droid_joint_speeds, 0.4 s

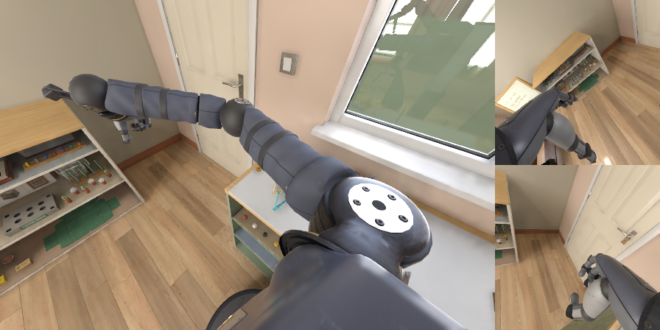R joints 88 18 -74 73 44 -97 95, 698 -111 293, 16 14 -98, 72 -70 2, 21, tips 17 22 107, 17 73 107, 7 44 74, -10 41 66, -21 39 60. L joints 32 90 5 120 90 -89 30, 416 401 392, 0 0 -100, -100 0 0, 96, tips 15 12 123, 21 -106 124, 4 -106 125, -13 -107 122, -28 -104 102. Torso joints 711. Base. Head -45 46. Camera 108 -57 624, 49 -49 -72, -71 -71 0

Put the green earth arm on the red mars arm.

[0.00, 0.00, 0.00, 0.02, 0.00, -0.01, 0.01, 0.77, 0.000, 0.000, 0.000, 0.000, 0.000, 0.000, 0.000, 0.000, 0.000, 0.000, 0.000, 0.000, 0.000, 0.000, 0.000, 0.02, -0.09, 0.05, 0.01, -0.04, -0.10, 0.00, 0.00, 0.000, 0.000, 0.000, 0.000, 0.000, 0.000, 0.000, 0.000, 0.000, 0.000, 0.000, 0.000, 0.000, 0.000, 0.000, 0.000, 0.264, 0.000, 0.000, 0.00, 0.00]
